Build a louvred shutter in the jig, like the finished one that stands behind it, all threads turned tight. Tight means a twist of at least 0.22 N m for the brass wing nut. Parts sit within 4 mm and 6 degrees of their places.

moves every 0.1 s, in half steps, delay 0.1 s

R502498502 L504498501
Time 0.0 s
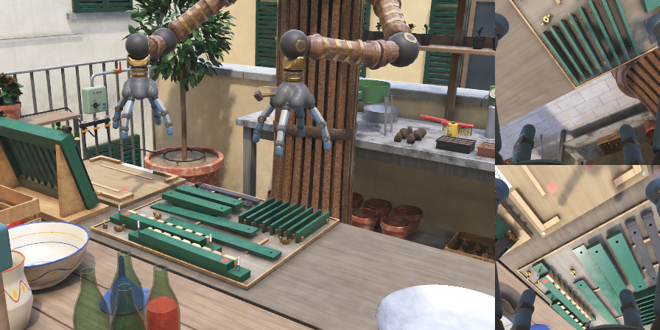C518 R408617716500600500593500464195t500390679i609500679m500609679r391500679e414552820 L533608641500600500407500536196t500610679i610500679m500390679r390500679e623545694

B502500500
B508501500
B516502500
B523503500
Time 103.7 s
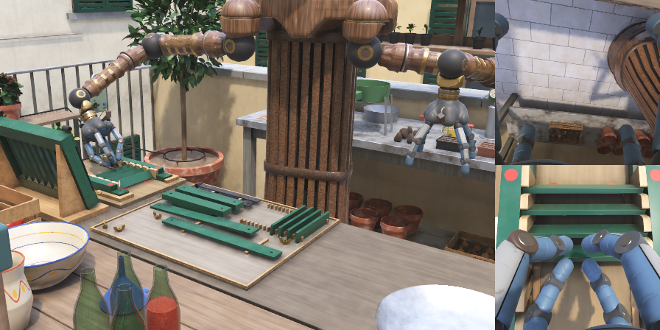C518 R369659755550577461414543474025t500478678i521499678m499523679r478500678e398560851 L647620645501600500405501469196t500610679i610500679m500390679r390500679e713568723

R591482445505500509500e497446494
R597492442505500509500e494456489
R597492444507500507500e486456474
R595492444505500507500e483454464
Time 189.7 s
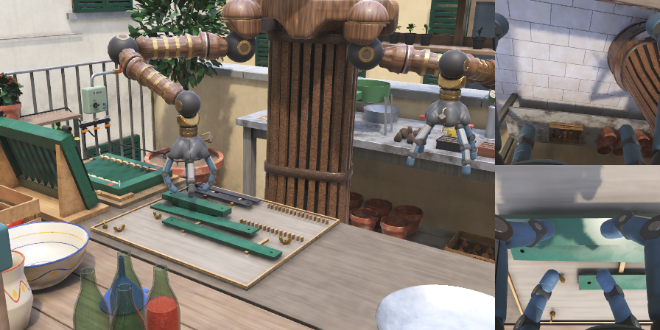C518 R453658675500600501517501401082t500449679i551500679m500551679r449500679e388553749 L648620645500600500405500469196t500610679i610500679m500390679r390500679e713569724

hold
hold
hold
hold
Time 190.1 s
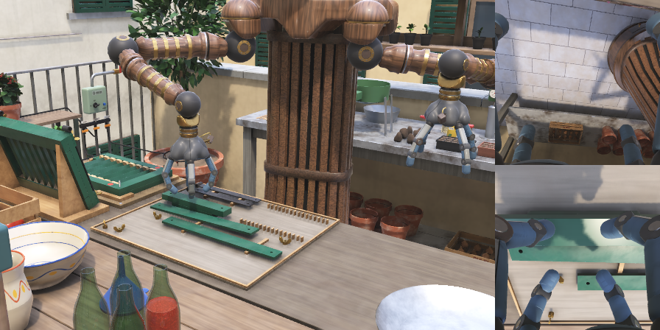C518 R453658675500600500517500401082t500449679i551500679m500551679r449500679e388554748 L648620645500600500405500469196t500610679i610500679m500390679r390500679e713569724

R497500505
hold
hold
hold
R506510513
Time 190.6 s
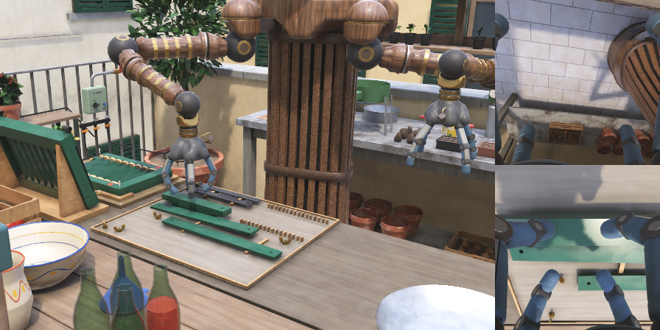C518 R453658675500600500517500401082t500449679i551500679m500551679r449500679e388554749 L648620645500600500405500469196t500610679i610500679m500390679r390500679e713569724

R513524522e501508496
R510532517e503516494
R503532506
R498530502498500500500
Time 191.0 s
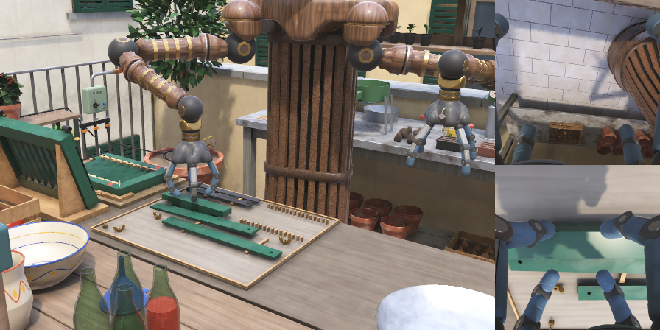C518 R455662677500600500517500401082t500449679i551500679m500551679r449500679e388556749 L648621645500600500405500469196t500610679i610500679m500390679r390500679e713569724

R499528504
R499518504
R498510502
R498504502
